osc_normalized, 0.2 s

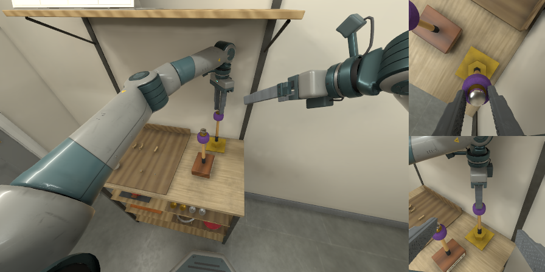R 538 -140 1302, 67 45 -59, 47 -87 -15, 128. L 753 -3 1118, -1 0 -100, 83 56 0, 36. Base. Camera 139 7 1506, 72 8 -69, 11 -99 0

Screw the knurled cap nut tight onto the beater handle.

[0.000, 0.000, 0.000, 0.000, 0.000, 0.000, -1.00, -0.004, -0.002, 0.000, 0.000, 0.000, 0.000, 0.43, 0.000, 0.000, 0.000]
